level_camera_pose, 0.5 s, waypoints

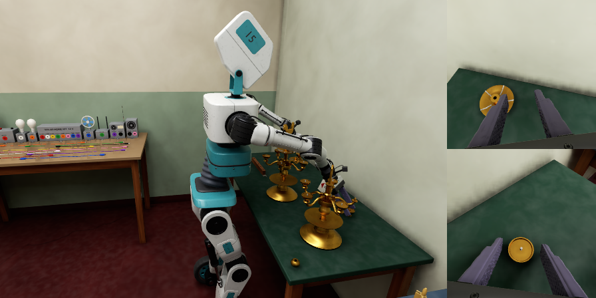R 644 710 1098, 48 77 -42, -65 -1 -76, 68. L 560 597 1703, 58 71 40, 57 0 -82, 48. Base. Camera 741, 1 34 94, 100 -2 0
R661677524548577458435499424068 L640649676558571540557500418048 B500500500

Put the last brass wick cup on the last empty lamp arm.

R661677525549576458435500424028
